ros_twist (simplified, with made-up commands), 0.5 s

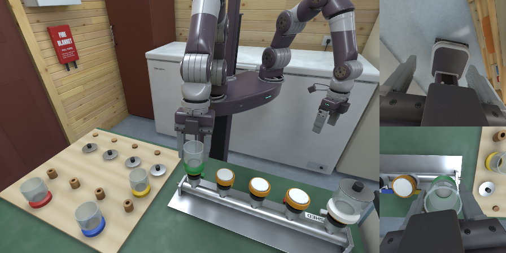R 342 -454 179, 13 -12 -98, -68 -73 0, 57. L 392 133 95, 0 0 -100, 0 -100 0, 94. Base. Camera 696 -672 537, -72 42 -54, 51 86 -2

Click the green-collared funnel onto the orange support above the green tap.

right_twist: {linear: {x: 0.001, y: -0.001, z: -0.003}, angular: {x: 0.00, y: -0.01, z: 0.00}}
right_gripper: {position: 0.049}
left_twist: {linear: {x: 0.000, y: 0.000, z: 0.000}, angular: {x: 0.00, y: 0.00, z: 0.00}}
left_gripper: {position: 0.094}
cmd_vel: {linear: {x: 0.000, y: 0.000}, angular: {z: 0.000}}
